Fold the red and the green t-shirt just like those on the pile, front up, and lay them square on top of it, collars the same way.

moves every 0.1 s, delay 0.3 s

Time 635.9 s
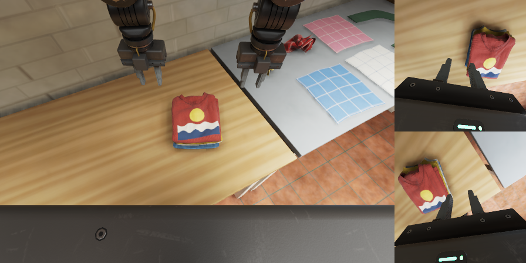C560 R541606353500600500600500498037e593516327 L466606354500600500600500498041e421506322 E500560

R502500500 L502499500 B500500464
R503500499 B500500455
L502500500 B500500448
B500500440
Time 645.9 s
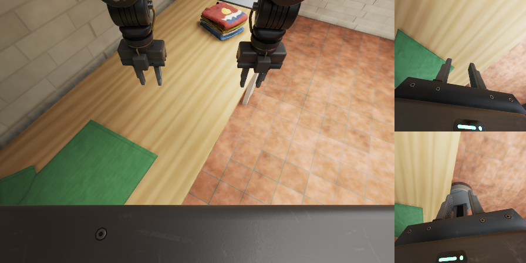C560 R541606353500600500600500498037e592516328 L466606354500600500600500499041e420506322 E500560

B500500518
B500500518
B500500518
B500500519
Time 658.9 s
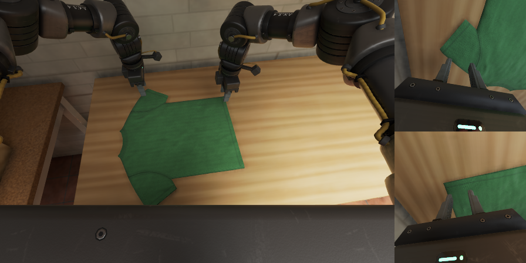C560 R528645376499600503517504401037e570552336 L446645382499600504517504401041e420545332 E500560

R498513508 L499513509
R500514507499500500500 L499514509499500500500
R500509508499500500500 L500509509
R499508505 L499508506499500500500
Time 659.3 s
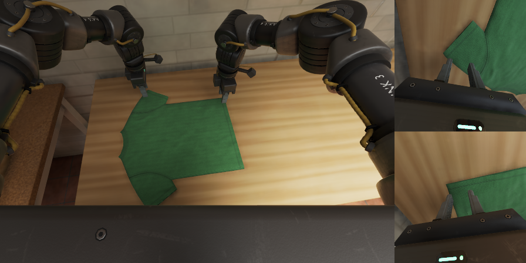C560 R527651379500600501517501401037e563556336 L445651386500600501516501401038e426553333 E500560

R499506504 L499506504e513513499
R499504503500500500500 L500504503
L501503502
hold
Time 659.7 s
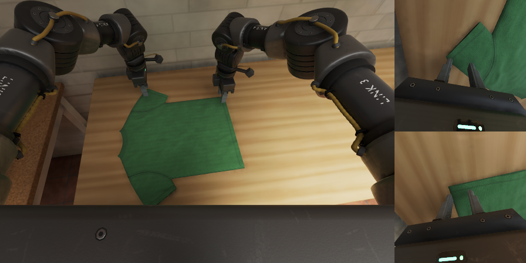C560 R526654382500600500517500401037e558559335 L445654389500600500516500401038e431558333 E500560

R500500500
hold
hold
hold
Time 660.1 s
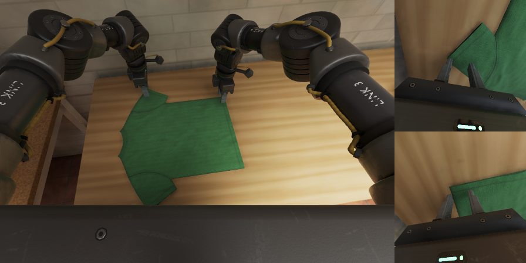C560 R526655382500600500517500401037e557560335 L445655389500600500517500401038e433560333 E500560

hold
R501501499 L499501500
R501502499 L499502500
R501505499 L499504500
R501506500 L500506500
R501507500 L500507501
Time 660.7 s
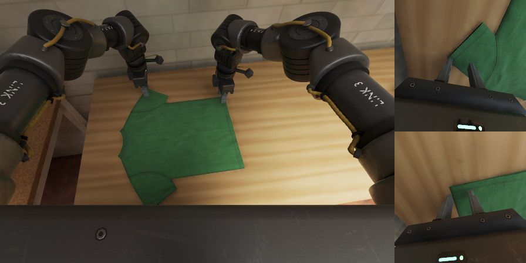C560 R526655382500600500517500401037e557561335 L444656389500600500517500401038e433560333 E500560

R501507500 L500507501
R501507500 L499507501
R502506500 L499507500
R501505499 L499505500
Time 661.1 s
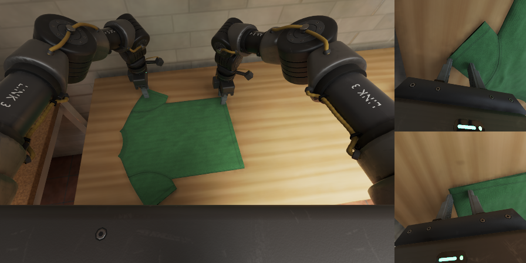C560 R527658382500600500517500401037e556563334 L444658390500600500516500401038e434563333 E500560

R501504499 L500503500
R501502499500500500497 L500502500
hold
R500501500
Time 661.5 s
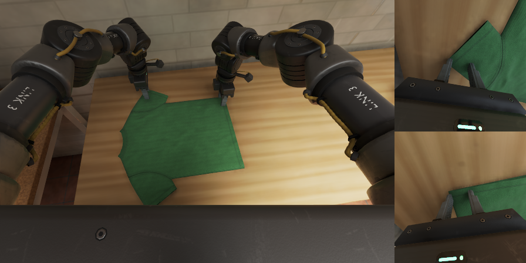C560 R527660382500600500517500401036e556564334 L444660390500600500517500401038e435564332 E500560

hold
hold
L500501500
hold
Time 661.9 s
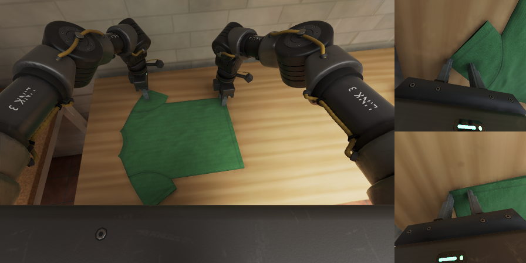C560 R527660382500600500517500401034e556564334 L444660390500600500517500401038e436565333 E500560

R500501500500500500503
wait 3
R500501500500500500495 L500501500500500500495
L500501499
R501501498 L500501498
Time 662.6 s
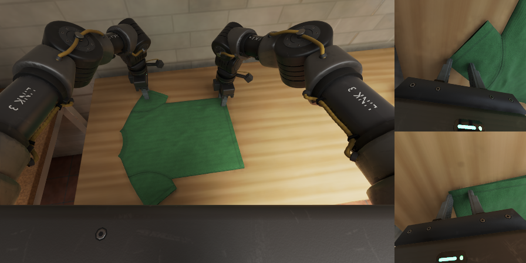C560 R527660382500600500517500401037e556564334 L444660390500600500517500401038e436565333 E500560

R501501498500500500495 L501501497500500500495
R501501497 L501501497
R500501497500500500495 L500501497500500500495
R500501497 L500501497
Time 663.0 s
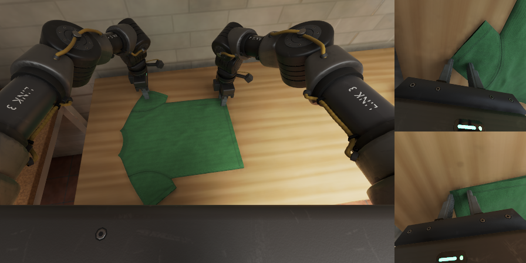C560 R527660381500600500517500401027e557564334 L444660389500600500516500401028e434564333 E500560

R500501498500500500495 L500501497499500500495
R501501498 L500501497
R501501497500500500496 L500501497500500500495
R501501497 L500501496
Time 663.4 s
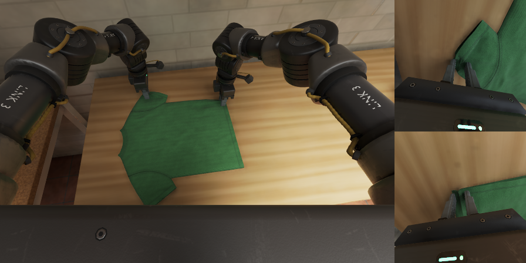C560 R528660380500600500517500401017e558564335 L444660388500600500517500401018e433563333 E500560

R500501497500500500496 L500501497500500500496
R500501497 L500501497
R500501497500500500497 L501501497500500500497
R501501498 L501501497
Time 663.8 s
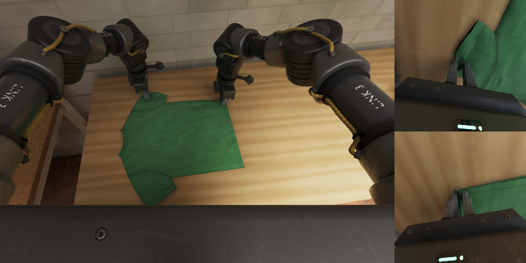C560 R528660379500600500517500401008e560563335 L444660387500600500517500401009e430562333 E500560

R501501498500500500503 L500501498500500500504
hold
R500501500
R500501500500500500497 L500501500500500500497
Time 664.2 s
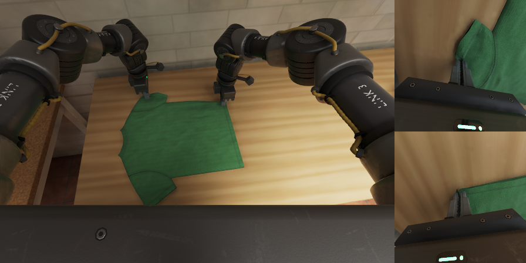C560 R528660378501600500517500401004e561563335 L445660386500600501517500401006e429562333 E500560

hold
hold
R500501500500500500504
R500501500500500500504
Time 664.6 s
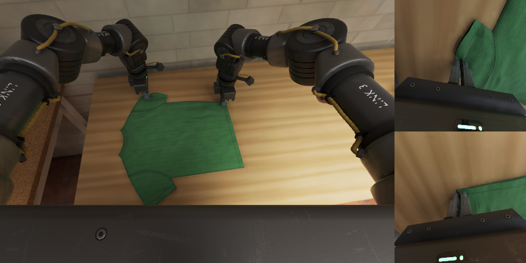C560 R528660378501600500517500401005e562563335 L445660386500600501517501401004e429562333 E500560

hold
L500501499499500500504
hold
hold
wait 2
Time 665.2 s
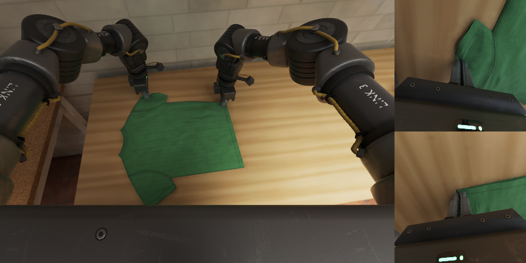C560 R528660378501600500517500401004e562563335 L445660386500600500517500401003e429562333 E500560

hold
R500500500 L500499500
R500498500 L500496500501500500500
R500497500 L500492500
R500495500501500501500 L500488499501500500500
R500494499502500501500 L501484498502500500500
R500493499503500501500 L500481496
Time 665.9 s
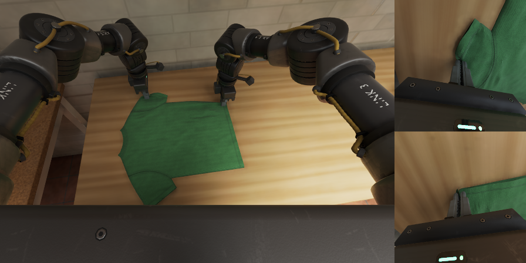C560 R528660378501600500517500401004e562563335 L445659385500600501517501401003e427560332 E500560

R501492498 L501478493502500501500
R500491497503500500500 L501475490503500501500
R501491496503500500500 L502475486503500500500
R501492495503500500500 L502475483503500500500
